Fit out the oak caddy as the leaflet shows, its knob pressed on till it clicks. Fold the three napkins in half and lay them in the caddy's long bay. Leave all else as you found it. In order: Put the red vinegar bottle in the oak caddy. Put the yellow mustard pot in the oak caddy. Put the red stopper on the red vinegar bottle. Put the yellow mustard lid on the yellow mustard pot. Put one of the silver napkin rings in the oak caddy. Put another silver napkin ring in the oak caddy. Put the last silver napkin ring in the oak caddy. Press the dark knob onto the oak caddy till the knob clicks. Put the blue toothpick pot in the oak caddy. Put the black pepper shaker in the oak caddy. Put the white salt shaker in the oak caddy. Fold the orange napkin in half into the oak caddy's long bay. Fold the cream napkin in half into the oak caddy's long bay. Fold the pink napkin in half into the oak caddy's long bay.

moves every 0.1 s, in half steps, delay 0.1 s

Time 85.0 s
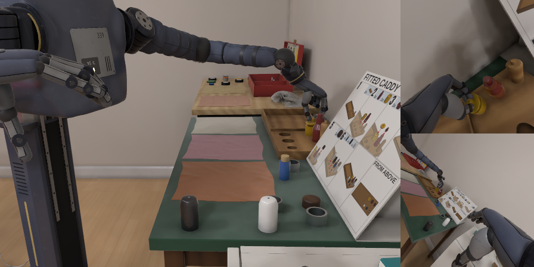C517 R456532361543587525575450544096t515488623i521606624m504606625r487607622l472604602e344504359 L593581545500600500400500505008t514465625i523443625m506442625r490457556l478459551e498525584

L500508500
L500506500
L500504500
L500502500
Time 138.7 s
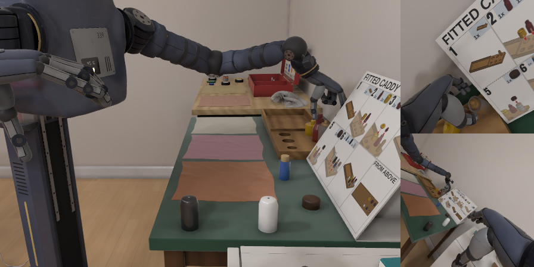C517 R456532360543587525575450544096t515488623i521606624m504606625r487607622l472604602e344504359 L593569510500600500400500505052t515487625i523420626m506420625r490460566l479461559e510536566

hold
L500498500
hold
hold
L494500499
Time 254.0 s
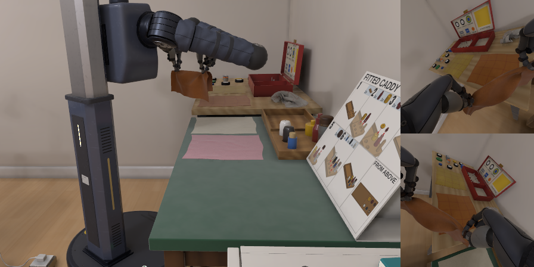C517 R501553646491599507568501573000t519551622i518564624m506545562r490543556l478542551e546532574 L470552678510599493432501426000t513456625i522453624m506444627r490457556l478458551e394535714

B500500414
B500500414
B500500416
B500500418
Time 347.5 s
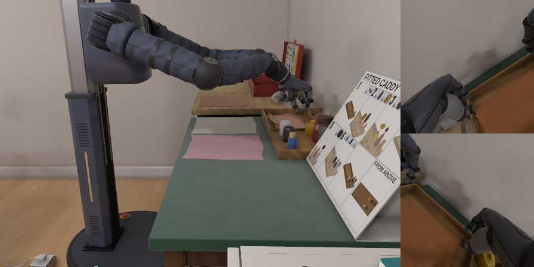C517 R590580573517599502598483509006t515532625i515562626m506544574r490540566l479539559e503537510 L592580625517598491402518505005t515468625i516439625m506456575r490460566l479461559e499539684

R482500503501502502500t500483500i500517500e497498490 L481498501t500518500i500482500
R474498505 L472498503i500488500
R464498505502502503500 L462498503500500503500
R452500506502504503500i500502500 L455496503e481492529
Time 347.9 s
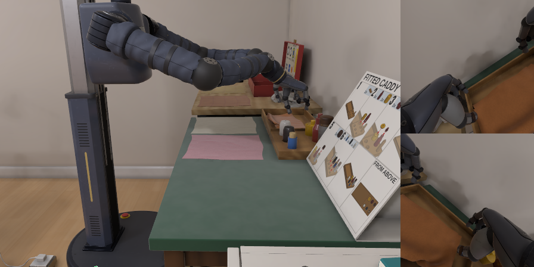C517 R586580574516599502598484508032t515515625i515579626m506544574r490540566l479539559e502537508 L587580625516598491401516505033t515486625i515420625m506456575r490460566l479461559e497540687

R444496509504504505500 L445496503498500504500
R436496510504504505500 L436498505499500506500
R428498514505504506500 L428498504500502507500
R424498514505506506500e486512481 L424496504499502506500
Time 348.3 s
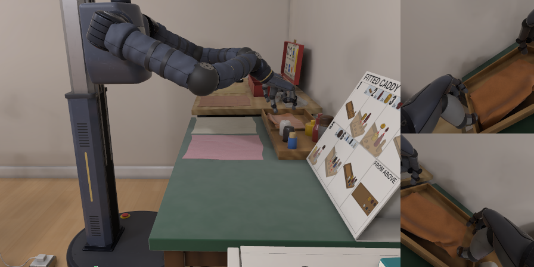C517 R573579576513599505599486504033t515514625i515580626m506544574r490540566l479539559e500540504 L575580626513599490401513505034t515487625i515420625m506456575r490460566l479461559e492539693

R422496513505506506500e488510484 L422496506498500507500
R421496514505506506500e488512487 L422496506499500508500
R421498514505506506500 L424496504499500508500
R421498514505504506500 L424496504499500506500
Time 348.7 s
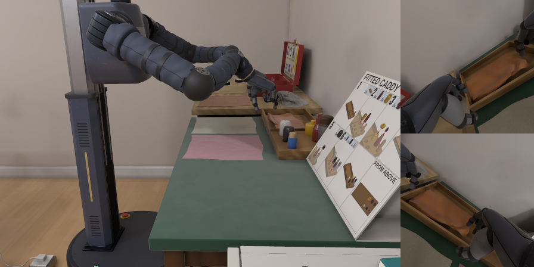C517 R556578579510599508600490499033t515514625i515580626m506544574r490540566l479539559e497543500 L558579627508599489401509505034t515487625i515420625m506456575r490460566l479461559e485537700

R421498514505504506500 L422496506499500506500
R421498514503506508500 L421498504499500508500
R421502511503504508500e491516502 L422502506
R423506510503502508500e491516502 L424506504500502507500
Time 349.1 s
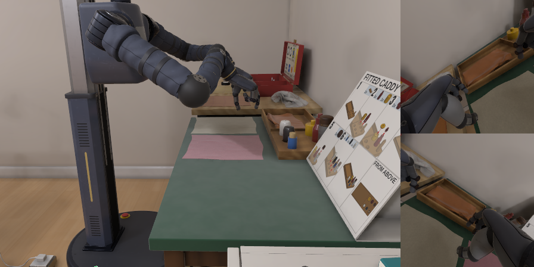C517 R539578582506599511600495495033t515514625i515580626m506544574r490540566l479539559e494548499 L540578628504599488400505505034t515487625i515420625m506456575r490460566l479461559e478535707

R426510508502502506500e490518503 L428510504
R430514507501502504500e488518504 L435514503499500506500
R442514506499500506500 L444514504499500506500
R451512504 L452512503501500504500
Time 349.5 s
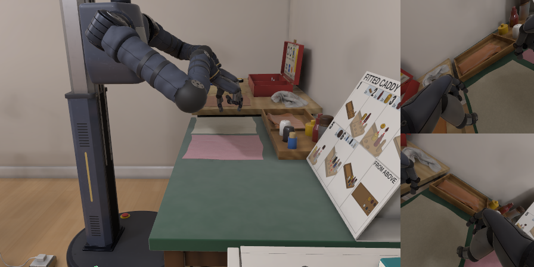C517 R523580583503599513600498494033t515514625i515580626m506544574r490540566l479539559e491551499 L526580629501599488400501505034t515487625i515420625m506456575r490460566l479461559e471533711

R461510504 L461510501
R470508503500500503500 L470508503
R478506501 L478506501500500503500
R487504500 L487504500
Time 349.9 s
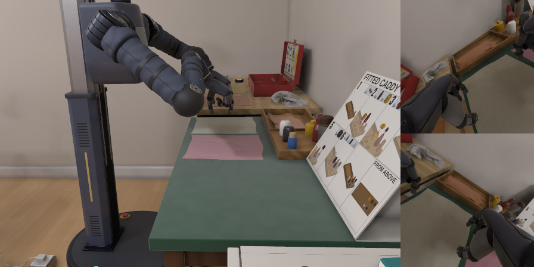C517 R515582584500599512600500494033t515514625i515580626m506544574r490540566l479539559e489554501 L518582629499599488400500505034t515487625i515420625m506456575r490460566l479461559e467532713

R496502501
hold
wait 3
R500502500 L500502500
R500506500 L500506500
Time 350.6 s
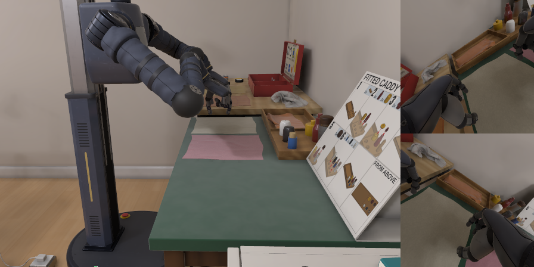C517 R514583584500599512600501494033t515514625i515580626m506544574r490540566l479539559e489555501 L517583629498599488400499505034t515487625i515420625m506456575r490460566l479461559e467532713

R499512498 L500512500
R499518498 L500518500
R499524498 L500524500
R502528499 L499528498e502506496
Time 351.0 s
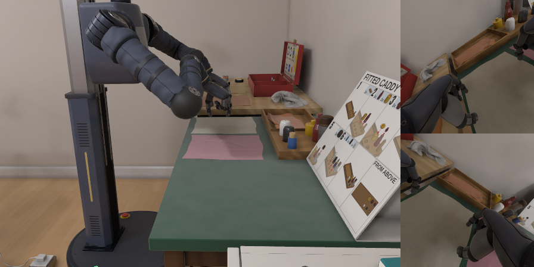C517 R514586584500599512600501494033t515514625i515580626m506544574r490540566l479539559e488556500 L517586629498599488400499505034t515487625i515420625m506456575r490460566l479461559e466533713

R502532499 L500532497
R500536497501500502500 L502534499
R500534497e491506492 L499534498
R499530498e492504493 L499530498
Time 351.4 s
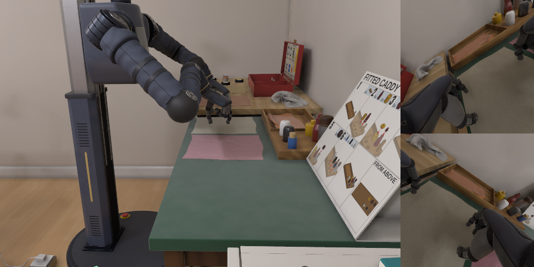C517 R514593583499599512600501494033t515514625i515580626m506544574r490540566l479539559e485558499 L517593629498599488400499505034t515487625i515420625m506456575r490460566l479461559e466535712

R499526498e492504496 L499526498
R500520500 L500520500
R500514500 L500514500
R500508500 L500508500
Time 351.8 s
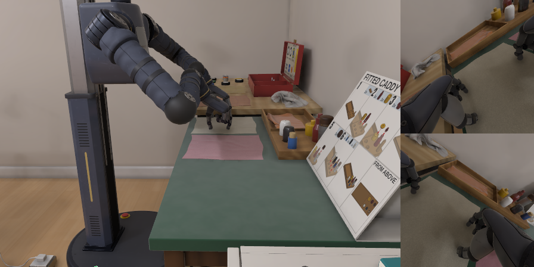C517 R514598583499599512600501494033t515514625i515580626m506544574r490540566l479539559e484559498 L517598629498599488400499505034t515487625i515420625m506456575r490460566l479461559e466538712

hold
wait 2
R500502500 L502502499
R500506500 L502506499
R500506500 L499508498
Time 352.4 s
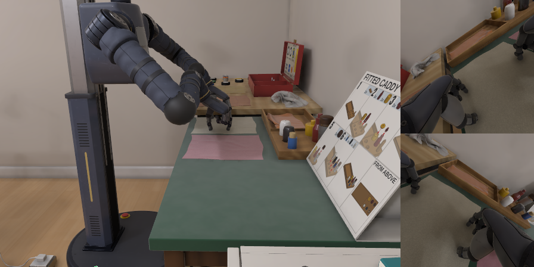C517 R514599583499599513600501494033t515514625i515580626m506544574r490540566l479539559e483560498 L517599629498599488400499505034t515487625i515420625m506456575r490460566l479461559e465538711

R499506498 L497508500
R500508500
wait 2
L500506500
hold
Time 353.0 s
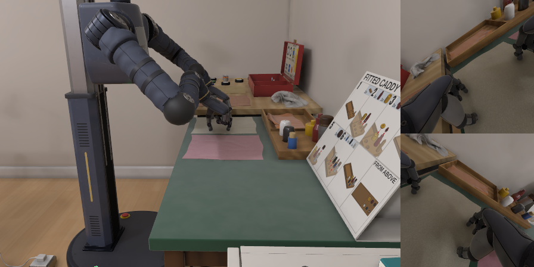C517 R514599583500599513600500494033t515513625i515580625m506544574r490540566l479539559e483560498 L517599628499599488400499505034t515486624i515419625m506456575r490460566l479461559e465539711

Li501501501
hold
R500506500 L500508500t501501500
Rt501500499
Li501500500
Ri499500500
Lt501500500
Rt500500501
Rt499505501i500495500 Lt500495500i500505500
hold
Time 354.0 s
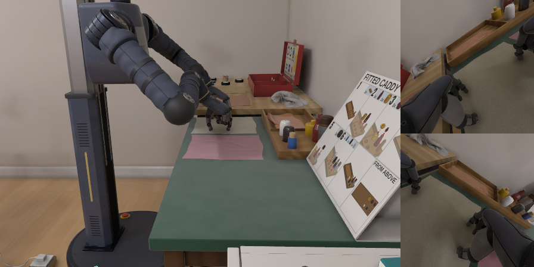C517 R514599583500599513600500494033t515513624i514580625m506544574r490540566l479539559e483560498 L517599628499599488400500505034t515487624i515420626m506456575r490460566l479461559e465539711

R499506498500500500500t500505500 L499506498
Rt500505500i501495500 Lt500495500i500505500
Ri501494500 Lt500495500
Rt500505500i500495500 L498508501i500501500
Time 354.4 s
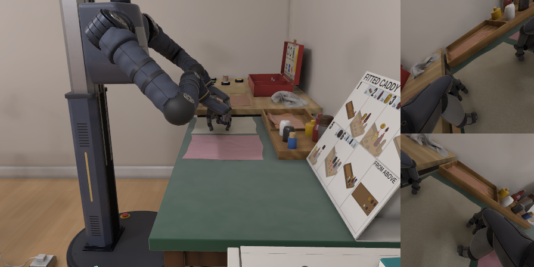C517 R514599583501599513600500494029t515517625i515577625m506544574r490540566l479539559e483560498 L517599628499599488400500505031t515485625i514421626m506456575r490460566l479461559e465539711

R502508499t500506500i500495500 Lt500495500i501501500
Ri500494500
Ri500493500 Lt500495500i501501500
Rt500507499 Lt500494500
Rt500507499i500497499 L500506500i500501500
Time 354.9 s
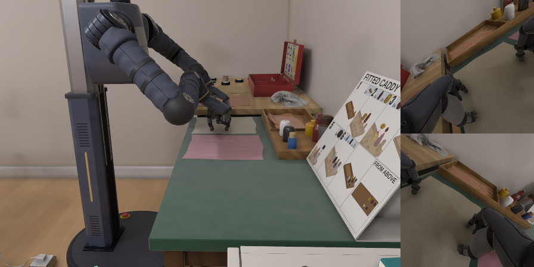C517 R514599583501599513600500494025t515519625i515574626m506544574r490540566l479539559e483560498 L517599628499599488400499505030t515483625i515420626m506456575r490460566l479461559e465539711

R499510498t500507499 Lt500498500
Lt500494499i501506500m500500499r500500499
Ri500499500 Lt501489498i502511499m500500497r500500497l501500497
Rt499504500i500499500 L501508502t501488498i502512499
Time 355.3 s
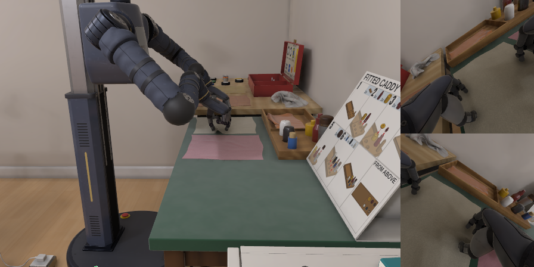C517 R514599583501599513600500494020t515524624i515574625m506544574r490540566l479539559e483560498 L517599628498599488400499505028t515481625i515420626m506456574r490460565l479461559e465539711

Lt500491498i501511498m500500497r500500497
Lt500494499i501511499m500500497r500500497l501500497
Rt499505500i500499500 L497508500t500496499m500500497r500500497
Lt500496499i500508499m500500497r500500497l500500498
